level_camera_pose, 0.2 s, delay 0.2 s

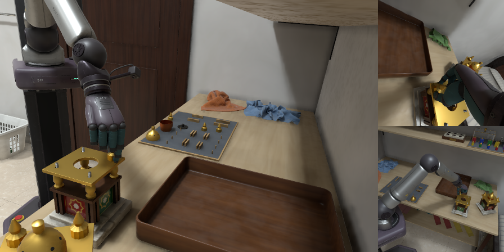R -153 303 562, -1 100 -1, 54 0 -84, 13, tips 16 28 124, 15 66 126, 6 45 69, -10 41 62, -21 41 56. Camera 472, 3 37 93, 100 -8 0
R462576390499600499554500416013t500500500i500500500m500500500r500500500l500500500

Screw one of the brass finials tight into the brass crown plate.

R462576390499600500554500416009t484504500i515497500m500500499
